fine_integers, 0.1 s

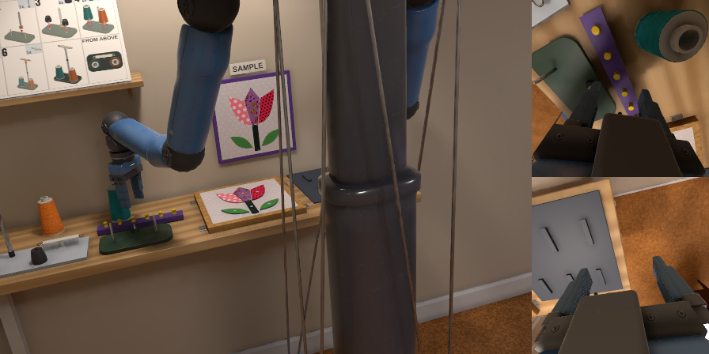R 567 -381 141, 0 0 -100, 0 -100 0, 94. L 514 447 87, 0 0 -100, 83 -56 0, 59. Base. Camera -898 372 614, 91 -21 -35, -26 -96 -10
56720,-38094,14062,-31412,-1,5,9400,51384,44675,8734,27769,14679,17,5881,0,0,0

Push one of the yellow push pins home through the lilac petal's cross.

56703,-38035,14094,-31420,-4,1,9400,51242,45155,6940,27761,14677,7,2181,-5,-4,3
